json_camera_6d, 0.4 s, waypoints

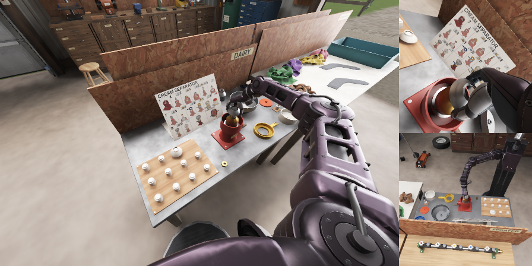R 187 -112 710, 7 68 73, -74 -45 50, 57, tips 13 4 105, 20 76 105, 5 71 105, -9 36 47, -18 35 42. Base. Head -18 50. Camera 679, 0 -64 -77
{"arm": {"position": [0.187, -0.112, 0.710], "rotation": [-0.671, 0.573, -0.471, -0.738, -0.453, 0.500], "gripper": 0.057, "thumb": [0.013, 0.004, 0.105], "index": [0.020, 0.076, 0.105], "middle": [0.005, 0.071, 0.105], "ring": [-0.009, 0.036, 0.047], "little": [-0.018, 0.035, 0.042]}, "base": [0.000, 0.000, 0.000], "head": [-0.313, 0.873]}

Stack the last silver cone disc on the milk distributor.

{"arm": {"position": [0.187, -0.091, 0.737], "rotation": [-0.671, 0.573, -0.470, -0.737, -0.454, 0.500], "gripper": 0.042, "thumb": [0.013, 0.012, 0.105], "index": [0.019, 0.070, 0.106], "middle": [0.005, 0.070, 0.105], "ring": [-0.009, 0.036, 0.047], "little": [-0.018, 0.034, 0.043]}, "base": [0.000, 0.000, 0.000], "head": [-0.313, 0.873]}
